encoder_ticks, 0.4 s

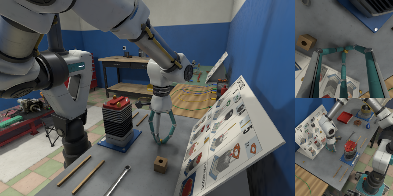R joints 132 14 -132 104 -59 55 153, 460 19 13, -1 0 -100, -7 100 0, 11, tips 0 -8 198, 12 6 199, -13 6 199. Torso joints 260. Camera 612 -451 392, -37 86 -36, 92 39 -2
3545,2204,542,3236,1382,2675,3793,11,0,-8,198,12,6,199,-13,6,199,260

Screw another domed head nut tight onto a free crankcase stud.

3611,2236,591,3225,1444,2766,3755,0,0,-8,198,7,5,198,-9,5,198,261
